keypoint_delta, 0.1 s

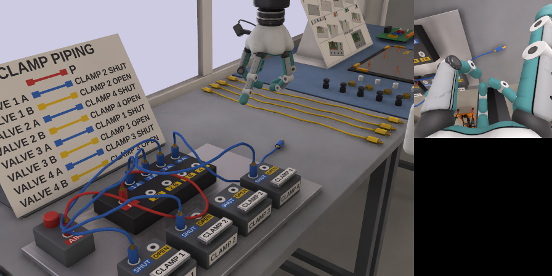R 133 384 1013, 0 100 -1, 97 0 -24, 18, tips 0 -18 132, 111 -36 131, 10 14 132, -10 13 132, -110 -36 131. Base. Camera 558, 0 45 89, 100 1 0

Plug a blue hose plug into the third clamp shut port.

R526542514513500502486500503t500508494i496501503m495493495r505494495l504501503 B500500500
